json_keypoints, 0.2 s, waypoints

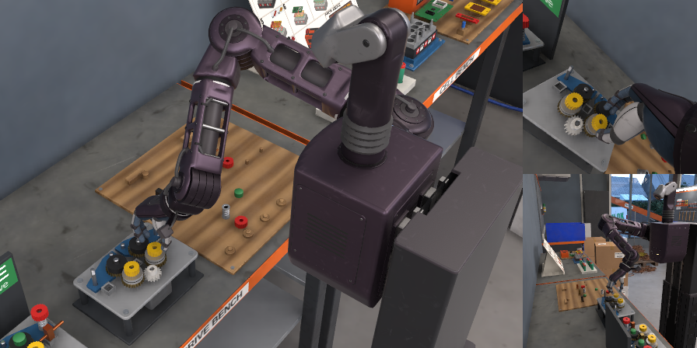R 395 82 1011, 0 1 -100, 100 3 0, 34, tips 12 16 105, 20 62 105, 6 62 105, -8 34 53, -18 33 48. Base. Camera -275 717 1990, 42 -61 -67, -81 -59 3
{"arm": {"points": [395.7, 81.2, 1130.8, 368.4, 81.7, 1010.8, 422.2, 83.1, 1010.7], "thumb": [11.7, 16.0, 104.7], "index": [20.2, 62.5, 105.3], "middle": [5.7, 62.5, 105.1], "ring": [-8.0, 34.0, 52.5], "little": [-17.9, 32.9, 47.6]}, "base": [0.0, 0.0, 0.000]}

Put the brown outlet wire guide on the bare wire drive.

{"arm": {"points": [395.5, 80.7, 1146.5, 368.7, 81.0, 1026.6, 421.6, 82.4, 1026.4], "thumb": [11.6, 15.9, 104.7], "index": [20.3, 62.7, 105.5], "middle": [5.9, 63.0, 105.2], "ring": [-8.1, 34.0, 54.5], "little": [-17.4, 32.7, 47.8]}}
